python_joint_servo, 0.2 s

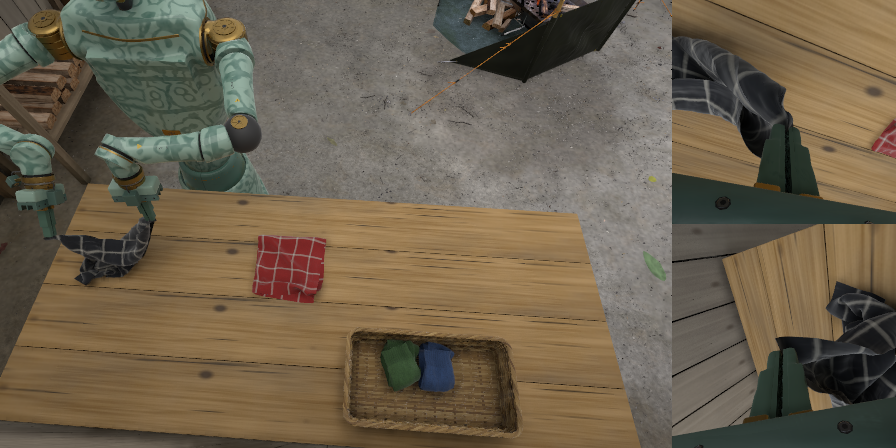R joints 91 49 -96 117 60 -80 11, 566 -197 987, 70 3 -71, -71 -3 -71, 1. L joints 93 21 -88 101 107 -110 122, 501 53 990, 26 3 -97, -12 99 0, 2. Torso joints 329. Base. Camera 990 580 1900, -48 -2 -88, -6 100 1
right.servo_j([1.583, 0.860, -1.679, 2.048, 1.039, -1.399, 0.198])
right.gripper.move(0.001)
left.servo_j([1.619, 0.365, -1.531, 1.756, 1.860, -1.917, 2.122])
left.gripper.move(0.002)
torso.move(0.329)
base.move(0.000, 0.000, 0.000)

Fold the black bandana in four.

right.servo_j([1.641, 0.838, -1.654, 2.036, 1.156, -1.460, 0.193])
right.gripper.move(0.000)
left.servo_j([1.650, 0.415, -1.499, 1.783, 1.864, -1.942, 1.970])
left.gripper.move(0.000)
